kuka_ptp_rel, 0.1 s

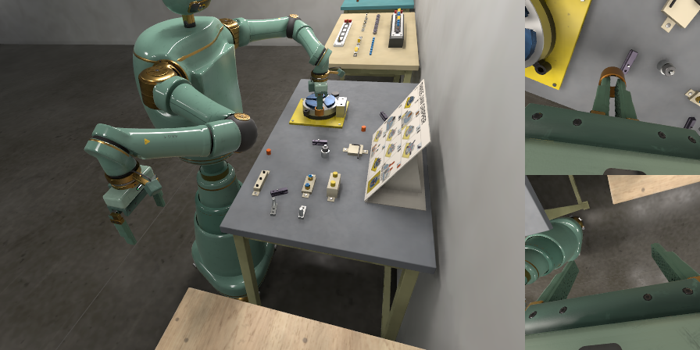R joints 83 17 78 118 39 139 -7, 162 -579 274, 0 0 -100, 0 -100 0, 110. L joints 84 53 -93 113 111 -99 107, 417 238 152, 0 0 -100, 28 -96 0, 9. Torso joints 419. Base. Camera 635 -972 805, -30 72 -63, 94 31 -10

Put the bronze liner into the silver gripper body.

L: PTP_REL {A1 -0.55, A2 4.43, A3 0.53, A4 0.16, A5 0.05, A6 0.54, A7 -3.29}
L: GRIP(16.0)
